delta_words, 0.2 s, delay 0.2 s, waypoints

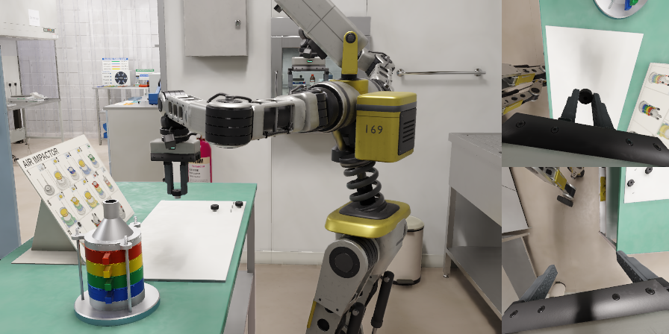R 200 124 1818, 0 100 0, -100 0 -7, 110. L -182 316 1212, 1 100 0, -98 1 22, 24. Base. Camera 496, 0 21 98, 100 1 0

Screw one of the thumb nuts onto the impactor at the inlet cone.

R right 0 L left 19 up 17 near 48 tipnear 1 ccw 17 close 10 B500500500
